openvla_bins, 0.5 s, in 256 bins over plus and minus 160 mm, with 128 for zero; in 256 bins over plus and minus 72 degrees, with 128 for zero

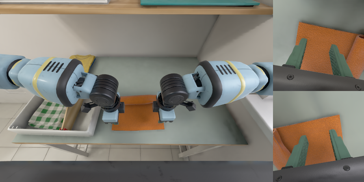R 108 114 476, 0 57 82, 2 82 -57, 41. L -90 117 470, 0 57 82, 0 -82 57, 44. Base. Head 0 52. Camera 1278, 0 -61 -79

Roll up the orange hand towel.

127 135 128 125 128 128 103 127 134 129 125 128 128 102 128 128 128 128 128
